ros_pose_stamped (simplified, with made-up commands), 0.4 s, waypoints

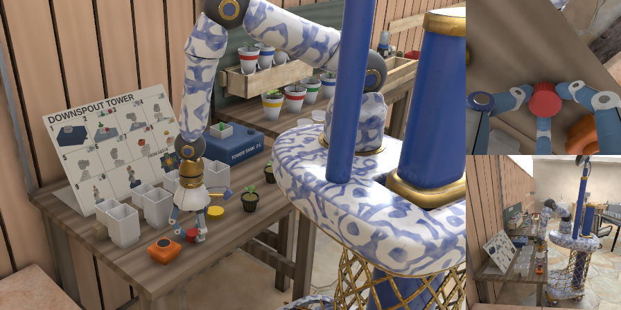R 220 358 19, 0 1 -100, -53 85 1, 30, tips 0 -21 145, 22 12 146, -20 12 146. Base. Camera -640 733 710, 78 -44 -45, -49 -87 0
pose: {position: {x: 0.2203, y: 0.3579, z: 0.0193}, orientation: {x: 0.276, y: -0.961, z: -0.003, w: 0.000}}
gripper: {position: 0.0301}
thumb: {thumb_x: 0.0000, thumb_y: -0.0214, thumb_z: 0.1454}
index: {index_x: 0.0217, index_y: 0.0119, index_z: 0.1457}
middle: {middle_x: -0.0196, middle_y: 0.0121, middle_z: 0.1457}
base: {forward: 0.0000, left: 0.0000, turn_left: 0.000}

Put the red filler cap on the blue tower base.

pose: {position: {x: 0.2314, y: 0.3464, z: 0.0679}, orientation: {x: 0.289, y: -0.957, z: -0.003, w: 0.000}}
gripper: {position: 0.0154}
thumb: {thumb_x: 0.0000, thumb_y: 0.0030, thumb_z: 0.1329}
index: {index_x: -0.0093, index_y: -0.0050, index_z: 0.1259}
middle: {middle_x: 0.0106, middle_y: -0.0063, middle_z: 0.1252}
